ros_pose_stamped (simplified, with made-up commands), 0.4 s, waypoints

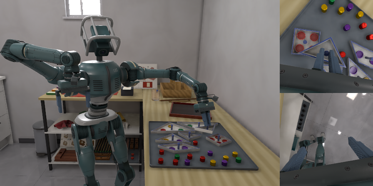R 382 -291 291, 0 0 -100, 0 -100 0, 110. L 595 383 118, 41 -10 -91, -23 -97 0, 13. Base. Camera 1216 -552 583, -78 57 -26, 59 81 1
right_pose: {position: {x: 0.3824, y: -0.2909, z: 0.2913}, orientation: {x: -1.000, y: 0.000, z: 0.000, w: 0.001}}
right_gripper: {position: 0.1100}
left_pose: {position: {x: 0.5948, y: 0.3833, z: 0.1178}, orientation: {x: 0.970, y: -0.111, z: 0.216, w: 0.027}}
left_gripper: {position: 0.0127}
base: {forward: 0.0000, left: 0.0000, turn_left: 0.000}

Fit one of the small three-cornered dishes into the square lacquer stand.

right_pose: {position: {x: 0.3825, y: -0.2909, z: 0.2914}, orientation: {x: -1.000, y: 0.000, z: 0.000, w: 0.000}}
left_pose: {position: {x: 0.5288, y: 0.4148, z: 0.1182}, orientation: {x: 0.971, y: 0.111, z: 0.213, w: -0.019}}
left_gripper: {position: 0.0001}
base: {forward: 0.0000, left: -0.0001, turn_left: 0.000}
